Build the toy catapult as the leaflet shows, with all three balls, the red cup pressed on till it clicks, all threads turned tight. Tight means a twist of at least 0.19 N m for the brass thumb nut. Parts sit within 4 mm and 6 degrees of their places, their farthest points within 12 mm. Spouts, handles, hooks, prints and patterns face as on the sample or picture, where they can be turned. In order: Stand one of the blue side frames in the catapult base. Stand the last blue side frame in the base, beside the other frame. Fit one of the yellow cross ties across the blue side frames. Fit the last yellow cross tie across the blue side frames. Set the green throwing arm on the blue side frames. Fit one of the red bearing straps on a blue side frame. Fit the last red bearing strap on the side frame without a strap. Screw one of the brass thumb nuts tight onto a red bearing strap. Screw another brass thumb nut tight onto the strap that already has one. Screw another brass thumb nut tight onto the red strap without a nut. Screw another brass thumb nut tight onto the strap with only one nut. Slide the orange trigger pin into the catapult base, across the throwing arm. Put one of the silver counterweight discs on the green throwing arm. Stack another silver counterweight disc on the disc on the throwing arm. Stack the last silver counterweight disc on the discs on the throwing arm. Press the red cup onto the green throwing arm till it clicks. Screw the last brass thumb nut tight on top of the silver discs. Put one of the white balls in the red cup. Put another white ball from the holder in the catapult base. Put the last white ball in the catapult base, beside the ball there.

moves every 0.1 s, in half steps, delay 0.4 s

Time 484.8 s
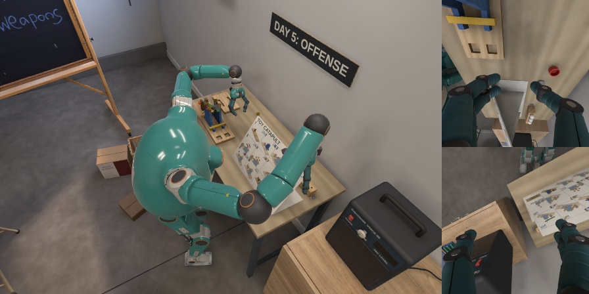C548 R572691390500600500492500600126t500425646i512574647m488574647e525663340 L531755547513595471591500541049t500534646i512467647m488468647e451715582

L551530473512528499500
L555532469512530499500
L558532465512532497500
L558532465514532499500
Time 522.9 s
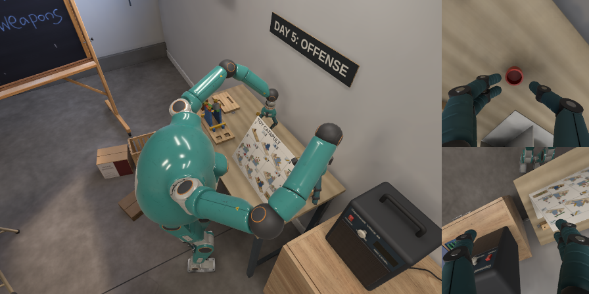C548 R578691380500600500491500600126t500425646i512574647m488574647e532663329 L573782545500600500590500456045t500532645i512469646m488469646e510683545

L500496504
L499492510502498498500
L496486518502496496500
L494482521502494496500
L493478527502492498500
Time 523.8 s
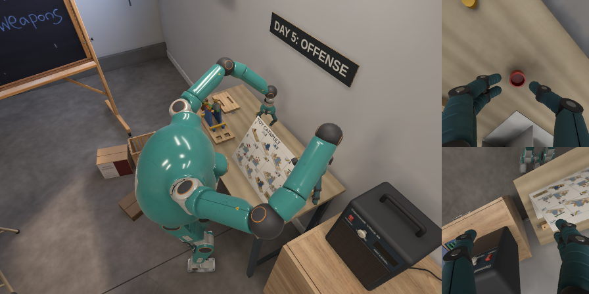C548 R578691380500600500491500600126t500425646i512574647m488574647e532663329 L572778549502600502591499459045t500532645i512469646m488469646e508681547

L477468542501486494500e462478516
L473470541499484494500e462482518
L471470541497482494500e455484521
Re498498498 L466476539497482494500e454488519
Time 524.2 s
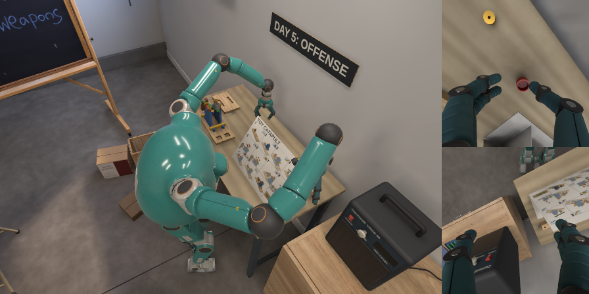C548 R578691380500600500491500600126t500425646i512574647m488574647e532663329 L569772557506600503594496466045t500532645i512469646m488469646e502677550

L464480538495482493500e450492519
L464486534495484493500e452498521
L464490532492484495500e452504521
L467488529492484495500e452504519
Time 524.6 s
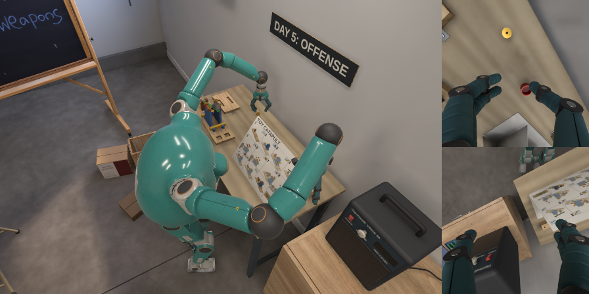C548 R578691380500600500491500600126t500425646i512574647m488574647e532663329 L563765566510599502597490479045t500532645i512469646m488469646e493673554

L465494526494486495500e456510519
L469498523494490495500e458512518
L474502521494492497500e464520518
L478504520494492499500e470524517
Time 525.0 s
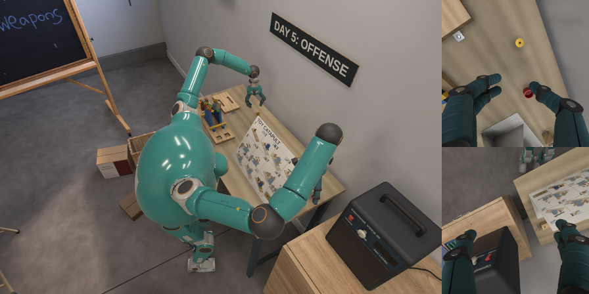C548 R578691380500600500491500600126t500425646i512574647m488574647e532663329 L555762574515599499598485492045t500532645i512469646m488469646e482672558

L480506518e474526515
L483512512496498502500e478530516
L487516505496498502500e482534516
L492520499496500502500e488536515
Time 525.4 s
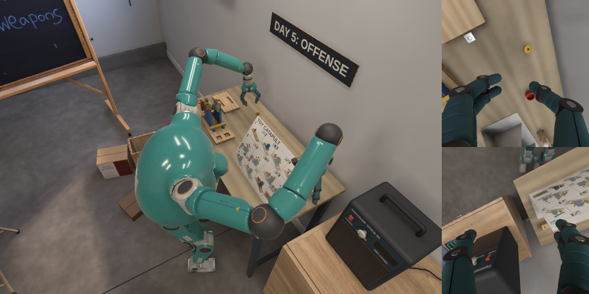C548 R578691380500600500491500600126t500425646i512574647m488574647e532663329 L549762579518598496598482500045t500532645i512469646m488469646e473675563

L499522492494502501500e495536513
L504524484494504503500e502538514
L510524479494506503500e509538513
L517524472496508504500e515536510
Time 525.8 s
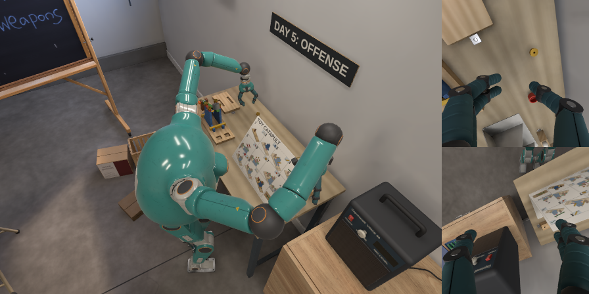C548 R578691380500600500491500600126t500425646i512574647m488574647e532663329 L546764581518598493598482503045t500532645i512469646m488469646e468681566

L520524468496510504500e521536508
L522526464495512506500e526532505
L528514463498514504500e530528503
L529518459500514504500e534526502
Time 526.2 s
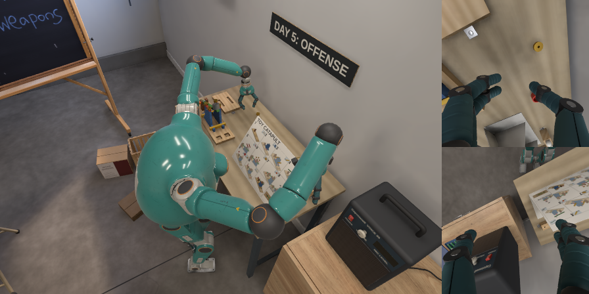C548 R578691380500600500491500600126t500425646i512574647m488574647e532663329 L547769577515598488599484500045t500532645i512469646m488469646e468689569

Re504504500 L531510459500514504500e534520498
Re498496500 L531510457502514504500e541518496
L535500459504516502500e539512494
L531504459504516504500e541510492
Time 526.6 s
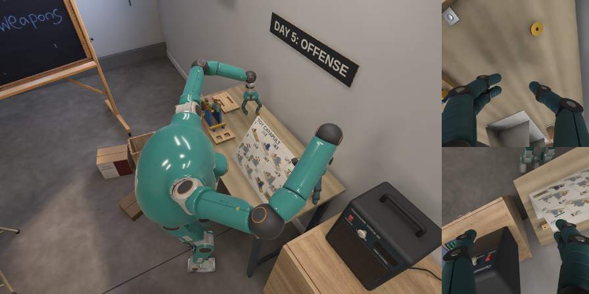C548 R578692380500600500491500600126t500425646i512574647m488574647e532663329 L552774569511598484599488491045t500532645i512469646m488469646e473697570

L530500463504516504500e537508492
L530494465506516503500e537500490
L528494467508514503500e539498488
L527488471508512501500e531494489
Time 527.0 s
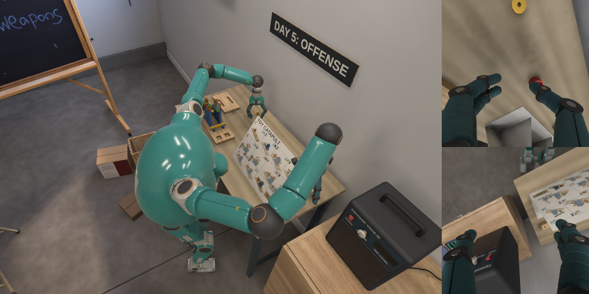C548 R578691380500600500491500600126t500425646i512574647m488574647e532663329 L559776560506599485598491480045t500532645i512469646m488469646e482701569

L523490474508512501500e531496489
L523488476508512501500e529494489
L522486478508512501500e525490489
L518490482508510501500e525492489
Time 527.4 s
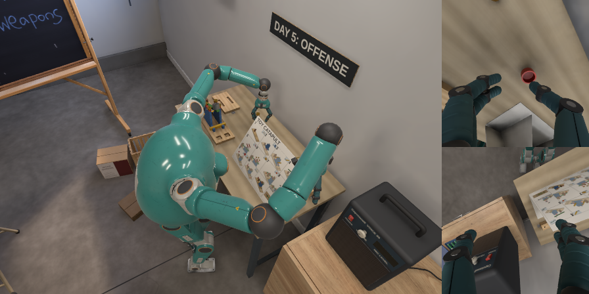C548 R578691380500600500491500600126t500425646i512574647m488574647e532663329 L565775553502599489595495469045t500532645i512469646m488469646e490701567

L516488486506508501500e521492490
L513490487506506501500e517492492
L511492489504504500500e515494494
L509492491504504500500e509494495
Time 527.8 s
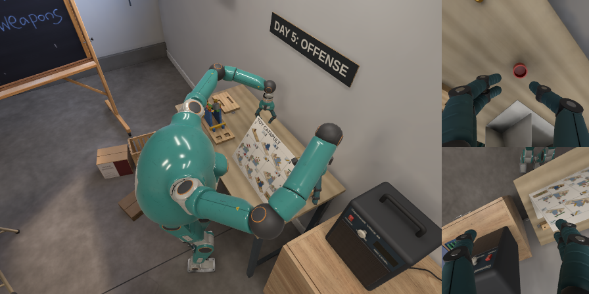C548 R578691380500600500491500600126t500425646i512574647m488574647e532663329 L570772548501600495592497461045t500532645i512469646m488469646e497700565

L505494494e506496497
L502496498502502500500
hold
L502500500
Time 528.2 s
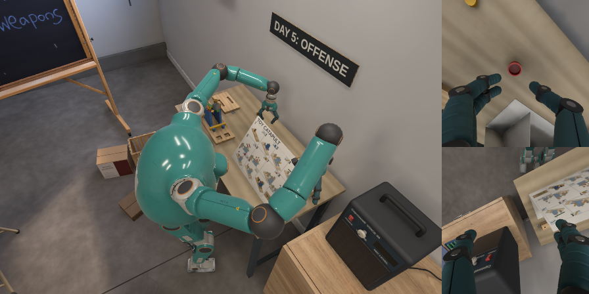C548 R578692380500600500491500600126t500425646i512574647m488574647e532663329 L572770545500600499590499457045t500532645i512469646m488469646e501698563

hold
hold
L500512500
L500526500
L498542500
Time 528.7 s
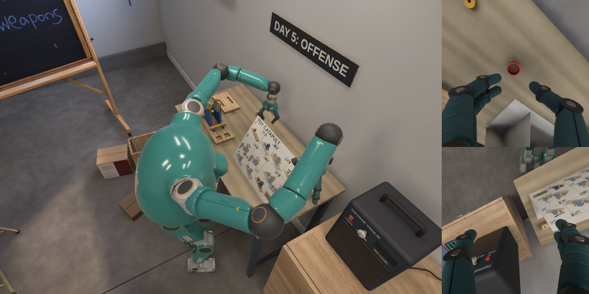C548 R578691380500600500491500600126t500425646i512574647m488574647e532663329 L573770545500600500590500455045t500532645i512469646m488469646e502698562

L500548500
L500542500
L500530500
L500516500
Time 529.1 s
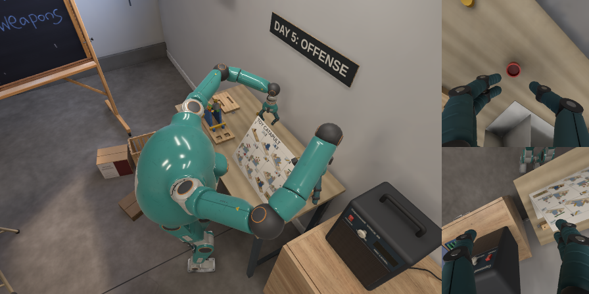C548 R578691380500600500491500600126t500425646i512574647m488574647e532663329 L573773545500600500590500456045t500532645i512469646m488469646e502699562

hold
hold
L498514502
L498528504
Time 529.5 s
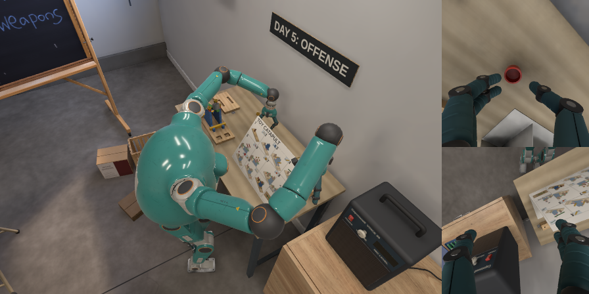C548 R578691380500600500491500600126t500425646i512574647m488574647e532663329 L573781545500600500590500456045t500532645i512469646m488469646e503702562

L498536504
L498534502
L500532502
L500526502
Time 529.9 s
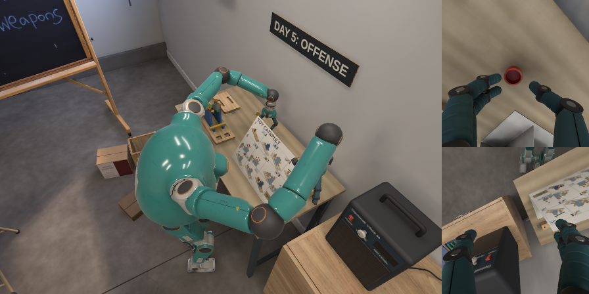C548 R578691380500600500491500600126t500425646i512574647m488574647e532663329 L573784545500600500590500456045t500532645i512469646m488469646e503703562

L500516500
hold
hold
hold
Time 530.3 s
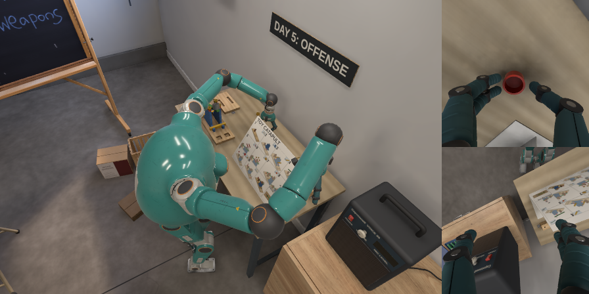C548 R578691380500600500491500600126t500425646i512574647m488574647e532663329 L573791546500600500590500455045t500532645i512469646m488469646e504706561

Lt500496500i500505500m500505500
hold
Lt500496500i500505500m500505500
Lt500496500i500505500m500505500
Lt500496500i500504500m500504500
Lt500496500i500504500m500504500
